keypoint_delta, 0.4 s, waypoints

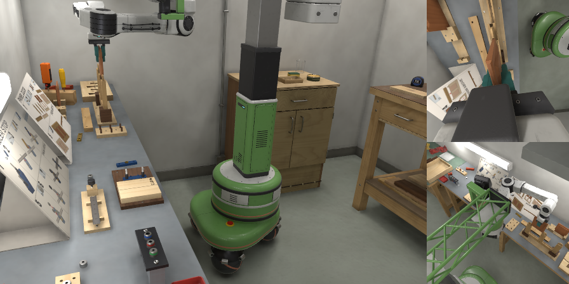R -531 324 1787, 0 100 0, 94 0 35, 18. Base. Camera 622, 1 38 92, 100 -4 0

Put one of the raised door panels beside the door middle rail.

R500574500516499506483499493 B500500500
